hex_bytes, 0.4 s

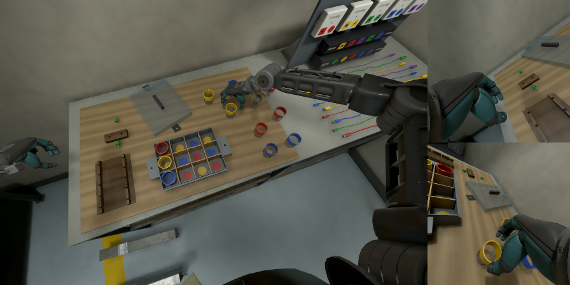R 85 604 458, 0 100 1, -90 -1 44, 61, tips 15 9 125, 24 85 126, 6 85 126, -10 40 66. L -525 500 164, 0 100 0, 33 0 -94, 27, tips 15 -26 124, 23 -68 125, 6 -68 125, -10 -40 66. Base. Camera 700, 0 91 40, 100 0 0

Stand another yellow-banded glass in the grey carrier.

8098128F280080080082580183D8008027AA80080079F800800800800800800800800800800B6C800800800800800800800800800800800800800800800
